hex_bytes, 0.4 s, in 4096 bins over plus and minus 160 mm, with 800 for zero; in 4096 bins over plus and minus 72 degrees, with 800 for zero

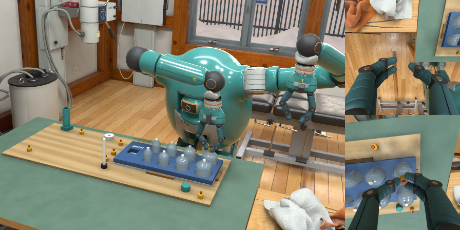R 167 593 1242, 3 100 -3, 92 -4 -38, 7, tips 0 -12 145, 12 12 146, -12 11 146. L 430 446 1192, 0 100 -1, -92 0 39, 24, tips 0 21 146, 12 -20 147, -12 -20 147. Base. Camera 690, 2 36 93, 100 -6 0

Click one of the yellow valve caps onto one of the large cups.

8027F98BC800800800FFF8008BC7938007747C58007727C0800800800800800800CD5800800800800800800800800800800800800
